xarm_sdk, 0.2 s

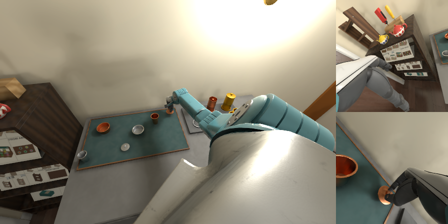R 477 -587 855, 0 0 -100, 87 -50 0, 1, tips 15 35 124, 16 58 126, 7 44 64. L 516 257 1170, 0 0 -100, -100 0 0, 96, tips 15 12 123, 21 -106 124, 4 -106 125. Base. Head -52 45. Camera 84 -64 1486, 44 -55 -71, -79 -62 0
right.set_servo_cartesian([477.3, -587.2, 854.9, 179.8, 0.2, 60.0])
right.set_gripper_position(8)
right.move_thumb(15.1, 34.8, 124.0)
right.move_index(15.8, 57.6, 125.8)
right.move_middle(6.6, 43.6, 64.0)
left.set_servo_cartesian([516.0, 257.0, 1169.8, 180.0, 0.0, -90.0])
left.set_gripper_position(850)
left.move_thumb(15.2, 12.0, 123.1)
left.move_index(21.2, -105.7, 124.2)
left.move_middle(4.1, -106.2, 125.3)
base.move(0.0, 0.0, 0.0)
head.move(-51.8, 45.1)

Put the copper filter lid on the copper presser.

right.set_servo_cartesian([477.1, -587.1, 865.7, 179.9, 0.1, 60.1])
right.set_gripper_position(0)
right.move_thumb(16.8, 47.6, 119.7)
right.move_index(18.0, 44.3, 121.3)
right.move_middle(6.6, 44.6, 62.6)
head.move(-51.7, 45.1)
